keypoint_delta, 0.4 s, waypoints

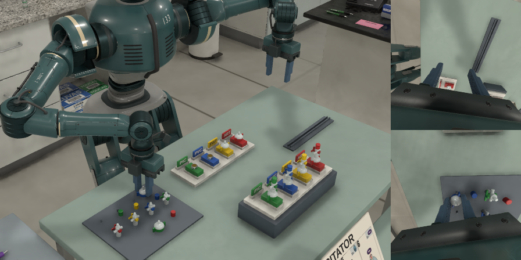R -129 922 1105, -1 100 0, 86 0 -51, 25. L 277 759 1488, 0 100 -1, 73 0 -68, 60. Base. Camera 946, 1 55 84, 100 -1 0

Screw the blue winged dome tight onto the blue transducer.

R502488501508500494491500505 L500500500 B500500500
